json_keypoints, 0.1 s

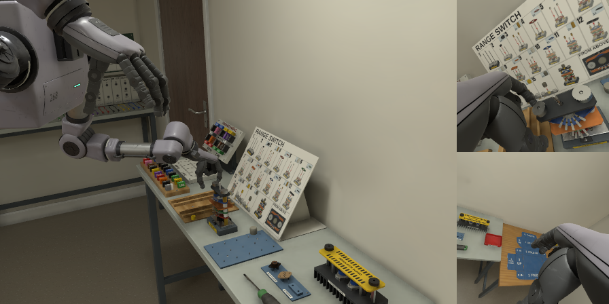R 325 -309 599, 0 0 -100, 100 0 0, 96, tips 15 -12 123, 26 105 124, 5 106 125, -16 106 122, -40 102 103. L 336 416 153, 1 2 -100, -69 -73 -3, 28, tips 15 -18 124, 23 -80 126, 5 -43 75, -11 -40 66, -27 -37 59. Base. Camera 550 -956 752, -10 94 -33, 100 9 -4
{"right": {"points": [325.4, -309.6, 718.7, 267.4, -309.5, 598.7, 383.4, -309.5, 598.7], "thumb": [15.0, -12.0, 123.1], "index": [25.9, 105.4, 124.4], "middle": [5.0, 106.3, 125.3], "ring": [-16.1, 106.2, 121.7], "little": [-39.7, 102.0, 103.2]}, "left": {"points": [334.3, 412.9, 273.3, 319.3, 398.3, 152.7, 352.3, 433.3, 154.0], "thumb": [14.9, -18.3, 124.4], "index": [23.4, -79.7, 126.2], "middle": [5.0, -43.2, 74.5], "ring": [-11.3, -40.3, 65.8], "little": [-26.9, -37.2, 59.5]}, "base": [0.0, 0.0, 0.000]}

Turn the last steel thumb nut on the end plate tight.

{"right": {"points": [325.1, -310.5, 718.7, 267.1, -310.5, 598.7, 383.1, -310.5, 598.7]}, "left": {"points": [335.4, 408.7, 272.3, 325.7, 398.9, 152.0, 348.5, 422.8, 152.7], "thumb": [14.7, -18.1, 124.4], "index": [21.4, -63.7, 123.2], "middle": [5.0, -43.2, 74.6], "ring": [-11.5, -40.4, 65.8], "little": [-27.2, -37.1, 59.6]}, "base": [-0.2, 0.0, 0.001]}
